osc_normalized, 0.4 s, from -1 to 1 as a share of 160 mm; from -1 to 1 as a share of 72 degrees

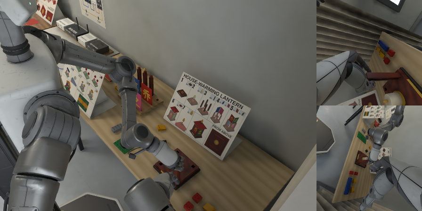R 289 -432 333, 42 -31 -85, 37 92 -15, 104, tips 9 -10 133, 25 112 135, 7 113 135, -11 113 131. L 456 -232 160, 61 6 -79, -17 98 -6, 15, tips 15 -29 134, 17 -73 135, 7 -47 71, -11 -45 63. Base. Camera 61 -699 1031, 40 63 -67, 85 -53 1

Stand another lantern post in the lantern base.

[0.000, 0.000, 0.000, 0.000, 0.000, 0.000, -1.00, 0.000, 0.000, 0.000, 0.000, 0.000, 0.000, 0.000, 0.000, 0.000, 0.000, 0.000, 0.000, -0.001, 0.003, 0.124, 0.000, 0.000, 0.000, 0.59, -0.006, 0.011, -0.002, -0.007, -0.013, 0.001, 0.000, 0.000, 0.035, 0.000, 0.007, 0.023, 0.000, 0.000, 0.000]
